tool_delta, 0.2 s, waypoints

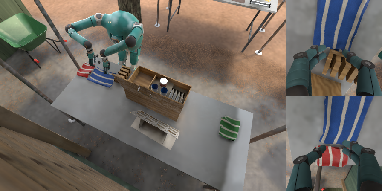R -583 1235 1111, -5 99 -12, -17 -13 -98, 42, tips 0 -30 146, 12 29 147, -12 29 147. L -418 1241 1006, -6 99 -9, 17 10 98, 42, tips 0 30 146, 12 -29 147, -12 -29 147. Base. Camera 1382, -3 87 49, 100 3 0

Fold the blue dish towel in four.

R518498502501500467501t500500500i500500500m500500500 L519478506498499468501t500500500i500500500m500500500 B500500500
